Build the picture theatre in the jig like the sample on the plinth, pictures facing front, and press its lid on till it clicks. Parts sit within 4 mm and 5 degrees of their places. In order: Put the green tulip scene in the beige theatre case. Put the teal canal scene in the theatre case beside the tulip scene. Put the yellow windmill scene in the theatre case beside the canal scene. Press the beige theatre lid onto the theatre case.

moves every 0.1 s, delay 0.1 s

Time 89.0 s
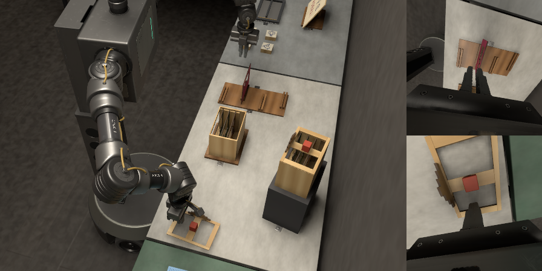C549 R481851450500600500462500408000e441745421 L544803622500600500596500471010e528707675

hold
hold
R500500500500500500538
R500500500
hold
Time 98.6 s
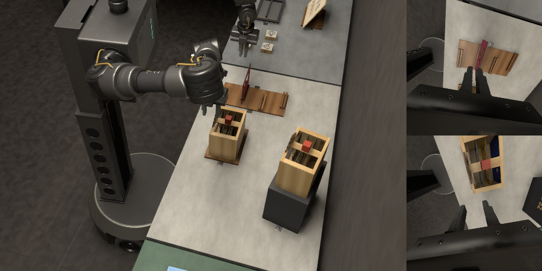C549 R508796529500600500596500471038e501703472 L544803623500600500596500471010e528707675

hold
hold
hold
hold
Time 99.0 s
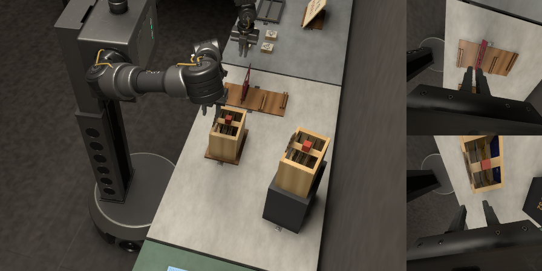C549 R508796529500600500596500471038e501703473 L544803622500600500596500471010e528707675

hold
hold
hold
hold
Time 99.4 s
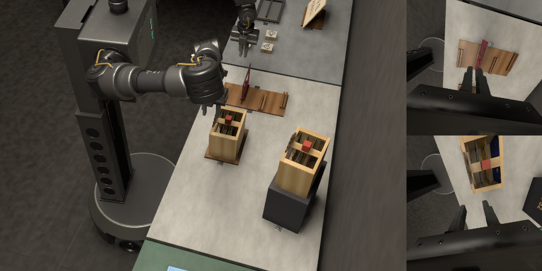C549 R508796529500600500596500471038e501703473 L544803622500600500596500471010e528707675

done
